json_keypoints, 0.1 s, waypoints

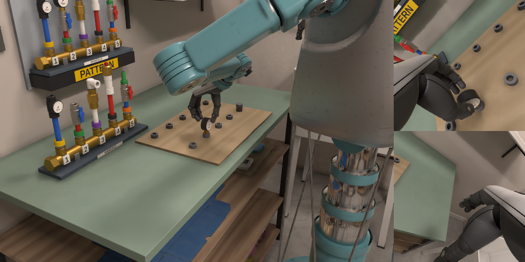R 378 -292 260, 0 0 -100, 100 0 0, 96, tips 15 -12 123, 21 106 124, 4 106 125. L 401 200 76, -1 -1 -100, -94 -34 1, 31, tips 15 -24 124, 21 -70 125, 4 -70 125. Base. Camera -410 901 529, 70 -57 -42, -64 -77 -1
{"right": {"points": [377.9, -292.3, 380.0, 319.9, -292.4, 260.0, 435.9, -292.3, 260.0], "thumb": [15.0, -12.0, 123.1], "index": [21.2, 105.6, 124.3], "middle": [4.0, 106.3, 125.3]}, "left": {"points": [401.6, 201.0, 195.6, 376.6, 191.7, 75.9, 424.7, 209.1, 75.4], "thumb": [15.1, -24.0, 124.4], "index": [21.2, -70.4, 125.4], "middle": [4.1, -69.9, 125.1]}, "base": [0.0, 0.0, 0.000]}

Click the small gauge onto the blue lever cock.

{"right": {"points": [377.9, -292.5, 380.9, 319.9, -292.6, 260.9, 435.9, -292.5, 260.9]}, "left": {"points": [400.8, 200.6, 178.6, 376.9, 191.6, 58.7, 424.6, 209.4, 58.6], "thumb": [15.3, -24.2, 124.4], "index": [21.4, -70.4, 125.9], "middle": [3.6, -69.6, 125.1]}, "base": [0.3, -0.1, -0.001]}
